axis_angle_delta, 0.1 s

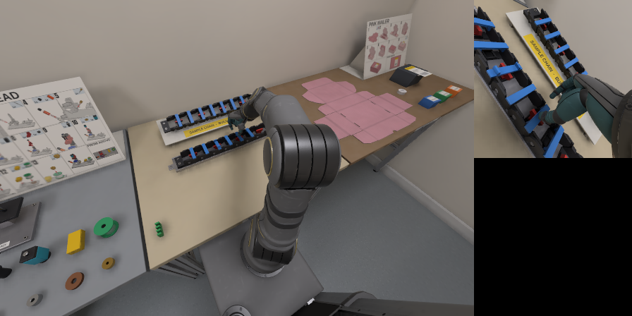R 470 -109 901, 2 0 -100, 97 25 2, 20, tips 13 17 105, 13 62 105, 5 36 62. Base. Head -27 52. Camera 6 124 1374, 55 -29 -78, -46 -89 0

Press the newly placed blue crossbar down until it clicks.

position: 0.0 0.1 1.7; rotation: 0.16 -0.97 0.16 1.1; gripper: 2.4; thumb: 0.0 -0.3 0.1; index: 0.0 0.0 0.0; middle: 0.0 0.0 0.0
base: 0.0 0.0 0.0
